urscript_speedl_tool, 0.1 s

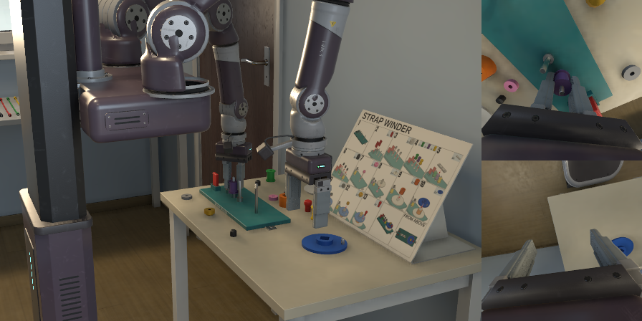R 128 458 1200, 0 100 0, -42 0 91, 94. L -21 591 1773, 0 100 -1, -94 0 35, 28. Base. Camera 629, 0 28 96, 100 0 0

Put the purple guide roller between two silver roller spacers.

speedl(in_tool([0.000, 0.000, 0.000, 0.00, 0.00, 0.00]), a=5) # right
rq_move(0) # right
speedl(in_tool([0.003, 0.002, 0.011, -0.01, 0.03, 0.00]), a=5) # left
rq_move(147) # left
set_base([0.000, 0.000, 0.00])
